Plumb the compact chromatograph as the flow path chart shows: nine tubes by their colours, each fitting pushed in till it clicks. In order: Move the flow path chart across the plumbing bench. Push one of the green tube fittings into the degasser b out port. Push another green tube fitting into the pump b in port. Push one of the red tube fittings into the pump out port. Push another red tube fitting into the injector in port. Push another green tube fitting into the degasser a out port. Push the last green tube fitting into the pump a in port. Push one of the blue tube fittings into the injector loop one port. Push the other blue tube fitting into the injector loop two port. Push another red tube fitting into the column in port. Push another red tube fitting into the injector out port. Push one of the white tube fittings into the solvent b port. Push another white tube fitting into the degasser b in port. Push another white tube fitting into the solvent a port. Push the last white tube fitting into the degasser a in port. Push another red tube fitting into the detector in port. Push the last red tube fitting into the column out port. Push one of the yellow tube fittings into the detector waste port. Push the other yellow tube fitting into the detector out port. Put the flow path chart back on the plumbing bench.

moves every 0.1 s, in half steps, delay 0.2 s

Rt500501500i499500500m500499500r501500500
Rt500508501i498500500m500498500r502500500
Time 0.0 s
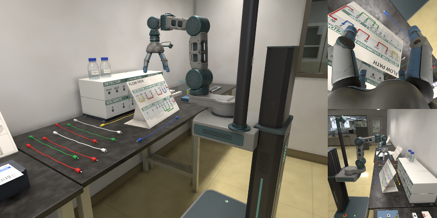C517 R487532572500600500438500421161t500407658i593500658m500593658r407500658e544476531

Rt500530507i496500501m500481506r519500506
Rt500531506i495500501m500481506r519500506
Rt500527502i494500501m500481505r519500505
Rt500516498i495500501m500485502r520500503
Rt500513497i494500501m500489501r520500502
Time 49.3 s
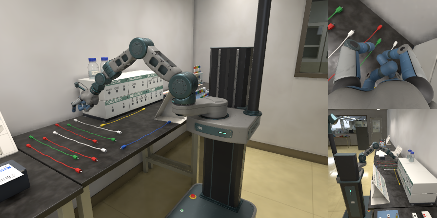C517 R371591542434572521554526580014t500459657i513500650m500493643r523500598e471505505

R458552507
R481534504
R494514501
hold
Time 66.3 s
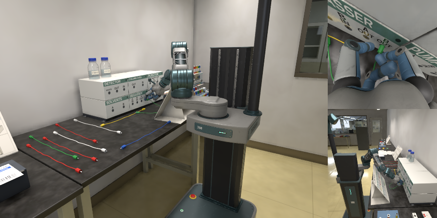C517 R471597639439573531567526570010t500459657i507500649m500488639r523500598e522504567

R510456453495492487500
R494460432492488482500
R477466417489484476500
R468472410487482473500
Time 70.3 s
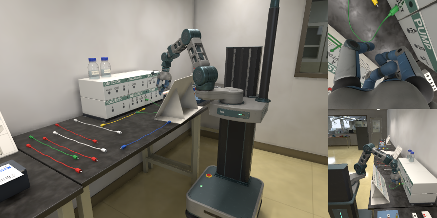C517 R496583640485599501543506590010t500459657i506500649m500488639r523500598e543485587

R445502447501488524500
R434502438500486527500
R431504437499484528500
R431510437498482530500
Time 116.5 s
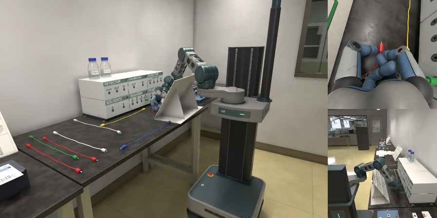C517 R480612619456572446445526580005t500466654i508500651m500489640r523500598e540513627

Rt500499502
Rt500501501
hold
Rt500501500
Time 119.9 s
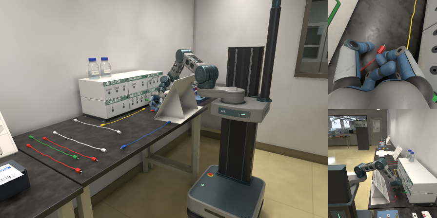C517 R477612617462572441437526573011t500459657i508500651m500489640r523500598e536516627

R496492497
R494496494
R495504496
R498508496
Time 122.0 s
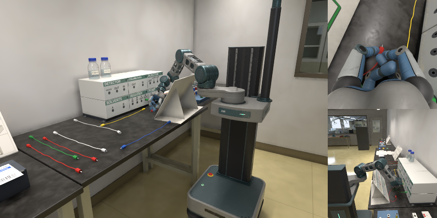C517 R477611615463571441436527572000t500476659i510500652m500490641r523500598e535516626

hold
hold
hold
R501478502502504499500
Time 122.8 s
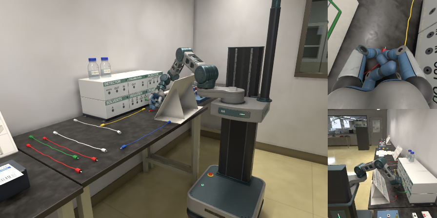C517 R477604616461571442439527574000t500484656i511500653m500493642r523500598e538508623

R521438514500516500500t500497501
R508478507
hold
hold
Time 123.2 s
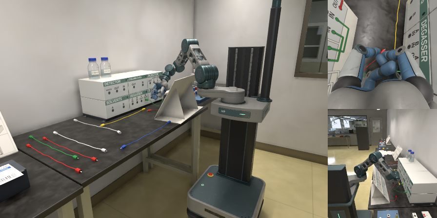C517 R482589619453572449450526582000t500479657i508500651m500489640r523500598e545498618

hold
Rt500484500i487500492
Rt500485499i485500489
Rt500483500
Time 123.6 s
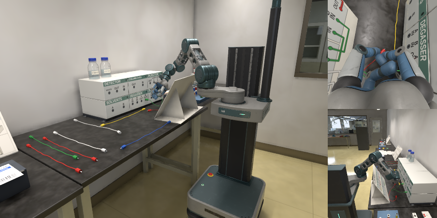C517 R482589620454572448449527582000t500479657i507500651m500489640r523500598e545498619

Ri485500489
hold
hold
hold
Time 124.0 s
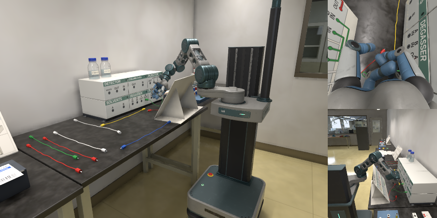C517 R481589620454572448449527582010t500460657i506500650m500488639r523500598e545498619

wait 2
R491490496
R481482490500498500500
R468482483500494500500
R457486480500494500500
R458492482500494500500i485500489
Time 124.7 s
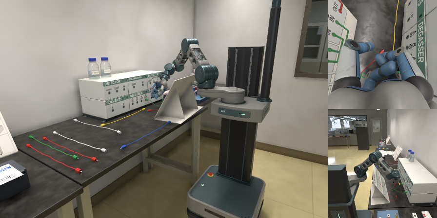C517 R479587618454572447448527581010t500459657i506500650m500488639r523500598e543498617

R468496483
R484500491
R494500497
hold
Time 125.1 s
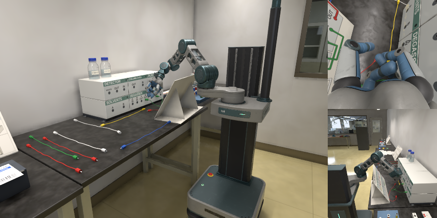C517 R471585614456572446446527579010t500459657i505500650m500488639r523500598e539500616

hold
hold
B494500500
B483500501
B471500501
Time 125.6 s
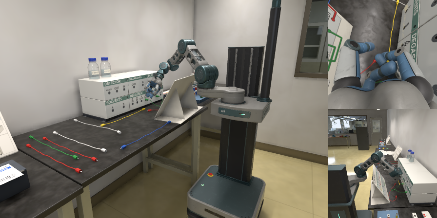C517 R471585615456572446446527580010t500459657i505500650m500488639r523500598e540500617

B460500502
B451500502
B444500503
B439500503
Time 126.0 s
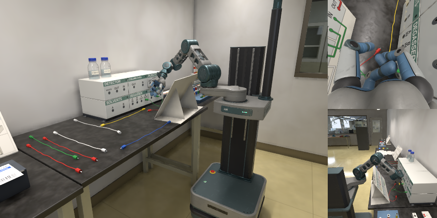C517 R481585628456572446445527579010t500459657i505500650m500488639r523500598e549500630

B437500503
B437500503
B439500503
B444500503
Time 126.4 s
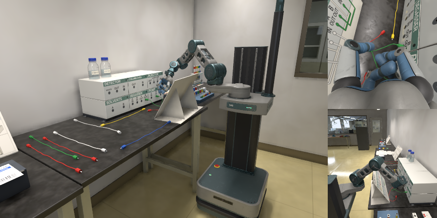C517 R496585650457572445445527579010t500459657i505500650m500488639r523500598e564500652

B451500503
B460500502
B470500502
B482500501
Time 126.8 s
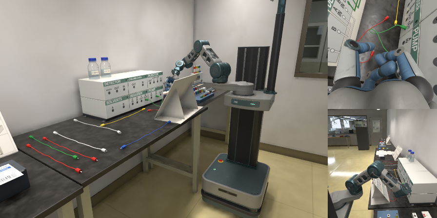C517 R508585667457572445444527578010t500459657i505500650m500488639r523500598e576500670

hold
hold
hold
hold
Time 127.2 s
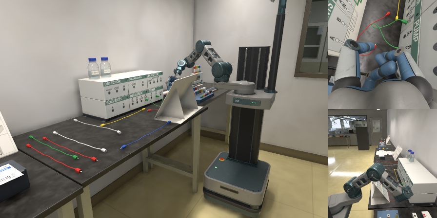C517 R510585670457572445444527578010t500459657i505500650m500488639r523500598e578500674

hold
hold
R501500493500494500500
R501502484500486500500
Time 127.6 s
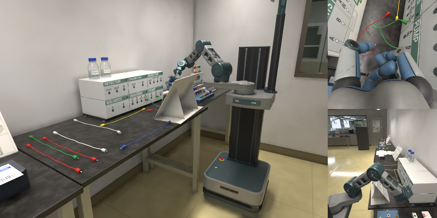C517 R510585670457572445444527578010t500459657i505500650m500488639r523500598e578500674

R499510471500478500500
R497522463501472502500
R497546463501470502500
R497568472500474500500
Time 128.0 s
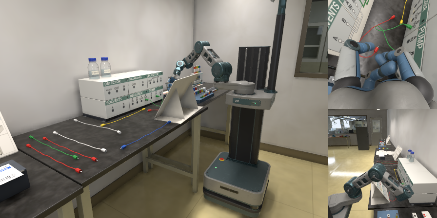C517 R510588665465572440433526570010t500459657i505500650m500488639r523500598e575502674

R499568485500484500500
R502554495500492500500
R501530497
hold
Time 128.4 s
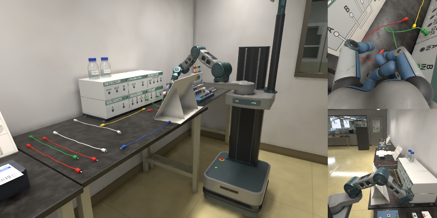C517 R510601661474571435424526560010t500459657i505500650m500488639r523500598e569512677

R500500500
hold
hold
R493510499500506500500
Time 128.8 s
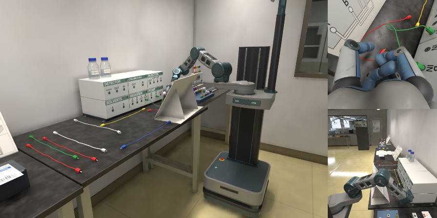C517 R510602661474572435424526560010t500459657i505500650m500488639r523500598e569512677

R487520496503512501500
R486528494503514501500
R487528493500514500500
R492526497500510500500
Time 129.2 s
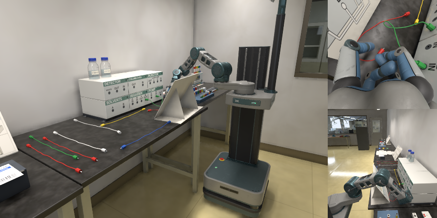C517 R508606660469572438428525565010t500459657i505500650m500488639r523500598e568513676

R495522498500506500500
R497518499
R499516498
R500510500
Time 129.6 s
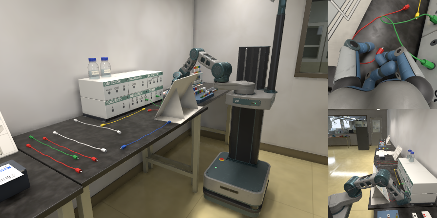C517 R506610659466572439432526568010t500459657i505500650m500488639r523500598e567515676

hold
hold
hold
Rt500515502
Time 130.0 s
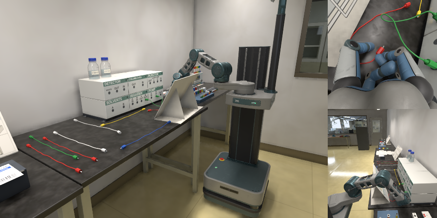C517 R506612660466572439432526568010t500459657i505500650m500487638r523500598e567516676

hold
Rt500517500
Rt500519496
Rt500523493
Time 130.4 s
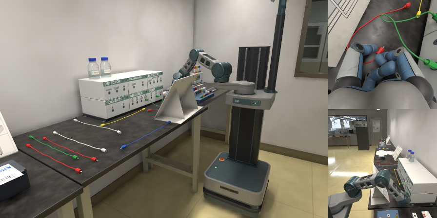C517 R507611659467572439431526568000t500471660i505500650m500487638r523500598e567516676

Rt500525490
Rt500529485
Rt500530484
hold
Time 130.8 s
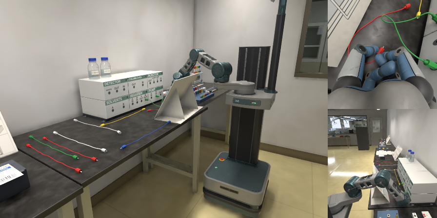C517 R507611659467572438431527568000t500474661i505500650m500488639r523500598e567516676

hold
R498482501503504501500
R500456500502508499500
R500428491500514500500
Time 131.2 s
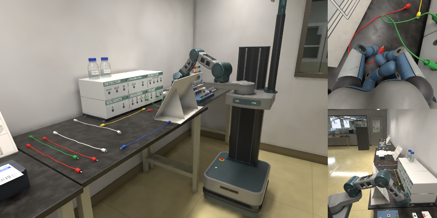C517 R507610660466572439432526569000t500474660i506500650m500488639r523500598e567515676

R497414490500522500500
R493408486500528500500
R491404482500532500500
R493402481500536500500
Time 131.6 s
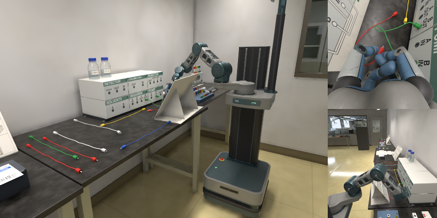C517 R506593658458572445443526578000t500474660i506500651m500488639r523500598e573500667

R493402481500536500500
R490404480500536500500
R488404481500536500500
R488408481500536500500
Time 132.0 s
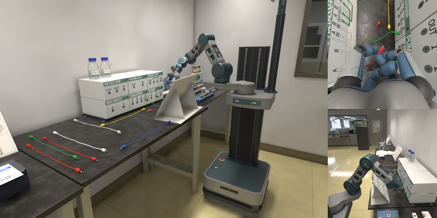C517 R504573654445572459466526590000t500474660i506500651m500488639r523500598e582486650

R487410484500536500500
R485416485500536500500
R482420487500536500500
R479426490501536502500
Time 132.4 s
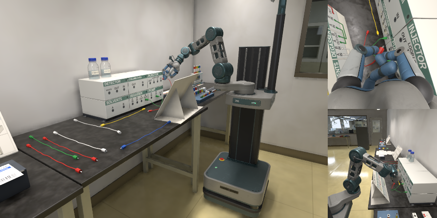C517 R501554651436572475491526596000t500474660i506500651m500488639r523500598e592478631

R478430491501536502500
R476434492500538500500
R474438493502538499500
R473442496502536499500
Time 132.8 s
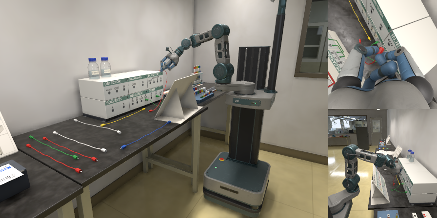C517 R496539650431572493517526595000t500474660i506500651m500488639r523500598e598476618

R474444498500536500500
R472446499500536500500
R473450496503534501500
R477460494503528501500
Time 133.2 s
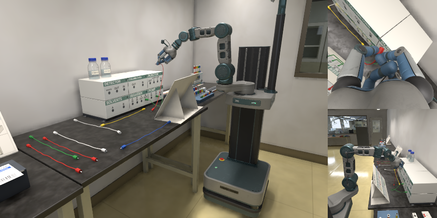C517 R490527650432572510541526587000t500474660i506500651m500488639r523500598e599476611

R483470498500522500500
R491484500500512500500
hold
hold
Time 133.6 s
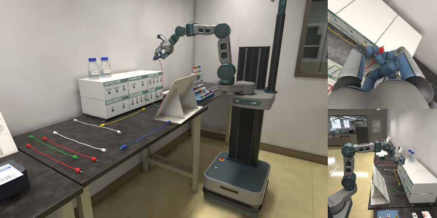C517 R487520649434572521554526580000t500474660i506500651m500488639r523500598e596476608

hold
hold
B502500500
B509500500
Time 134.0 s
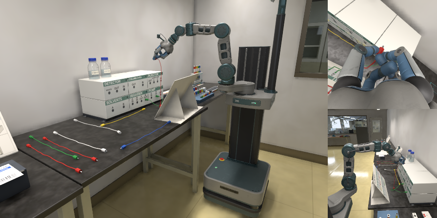C517 R487520649434572521554526580000t500474660i506500651m500488639r523500598e597476608

B519500500
B529500499
B537500498
B545500497
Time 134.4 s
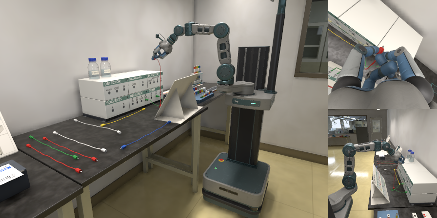C517 R483520643434572521554526580000t500474660i506500651m500488639r523500598e592476602

B553500497
B559500497
B563500497
B566500497
